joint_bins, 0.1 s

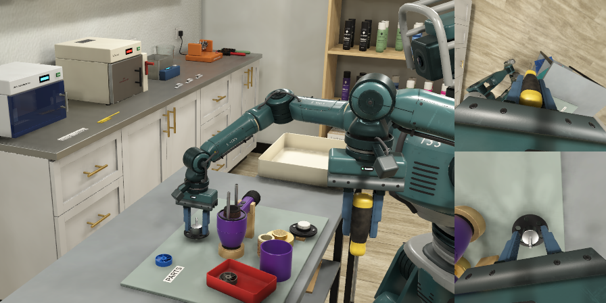R joints 87 62 -112 77 -86 66 -35, 483 -444 861, 0 0 -100, 76 -65 0, 44. L joints 141 52 -119 95 -60 101 100, 428 298 1215, 0 1 -100, 88 -47 0, 29. Torso joints 430. Base. Camera 890 998 1622, -31 -89 -33, -95 32 2

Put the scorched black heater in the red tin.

133 131 129 132 127 134 129 101 128 128 128 128 128 128 128 2 128 128 128 128
